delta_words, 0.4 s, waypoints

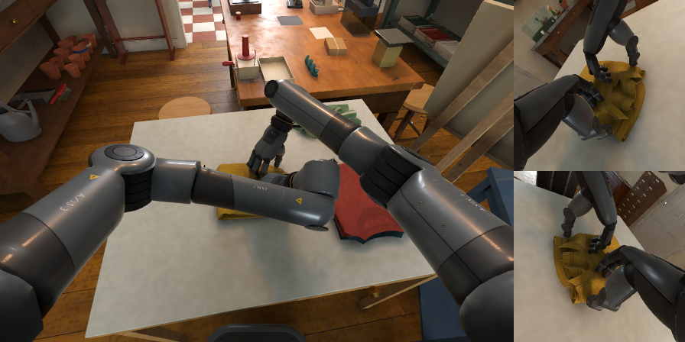R 39 579 458, 0 100 -2, -69 -1 -72, 50, tips 17 13 124, 27 80 125, 6 80 124, -16 80 121. L 49 578 351, 0 100 0, 83 0 -56, 50, tips 17 -13 124, 27 -80 125, 6 -80 125, -16 -80 121. Base. Head 0 52. Camera 1353, 0 79 62, 100 0 0

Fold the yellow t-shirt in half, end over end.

R away 3t500500500i500500500m500500500r500500500 L near 3 open 1t500500500i500500500m500499500r500500500 E501500
